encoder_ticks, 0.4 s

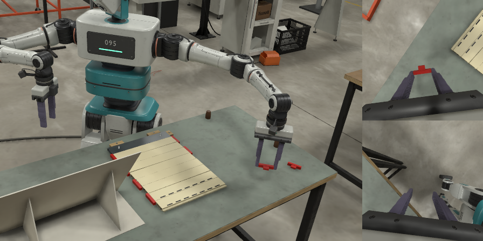R joints 75 51 -75 126 -96 98 -16, 358 -193 99, 0 0 -100, -100 2 0, 64. L joints 83 78 -83 52 89 -89 -26, 397 688 97, 0 0 -100, 0 -100 0, 56. Torso joints 393. Base. Camera 1725 544 1006, -85 -12 -50, -19 98 8
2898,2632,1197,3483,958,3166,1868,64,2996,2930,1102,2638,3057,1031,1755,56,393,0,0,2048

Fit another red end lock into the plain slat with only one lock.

2898,2630,1197,3482,958,3166,1867,64,2994,2932,1102,2639,3058,1031,1755,50,393,11,0,2118
